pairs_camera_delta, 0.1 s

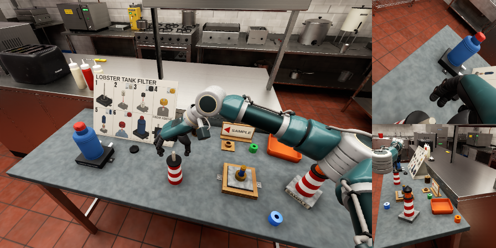R -40 94 543, 0 78 63, -100 -6 7, 68, tips 14 5 124, 24 88 126, 6 88 126, -10 40 66, -21 39 59. Base. Camera 1398, 0 -77 -64

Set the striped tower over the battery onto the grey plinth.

position x=-1 y=+14 z=+12 rotation rx=+0.4 ry=-0.4 rz=+0.4 grip=+1 thumb thumb_x=+0 thumb_y=+0 thumb_z=+0 index index_x=+0 index_y=+0 index_z=+0 middle middle_x=+0 middle_y=+0 middle_z=+0 little little_x=+0 little_y=+0 little_z=+0 | base forward=+0 left=+0 turn_left=+0.0
